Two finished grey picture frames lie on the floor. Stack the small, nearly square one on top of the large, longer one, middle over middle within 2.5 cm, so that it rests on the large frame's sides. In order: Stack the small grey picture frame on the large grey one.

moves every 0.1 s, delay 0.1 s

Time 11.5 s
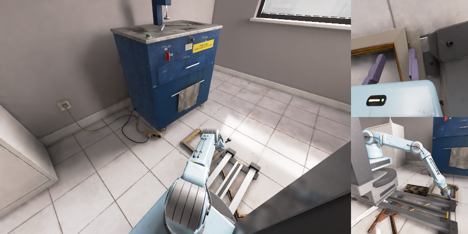C542 R605757431541581541571500429053e548651375

R503492496
R503481497
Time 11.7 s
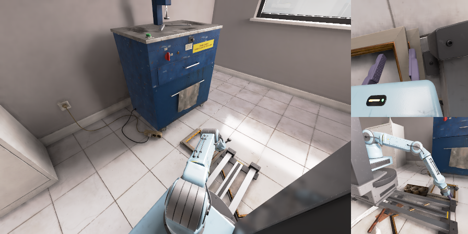C542 R605757430541581541571500429053e549649375

R501470498
R497459497
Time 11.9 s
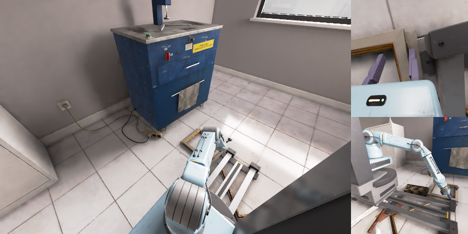C542 R606752430541581541571500429053e548642377

R493452493e495445510
R491452491
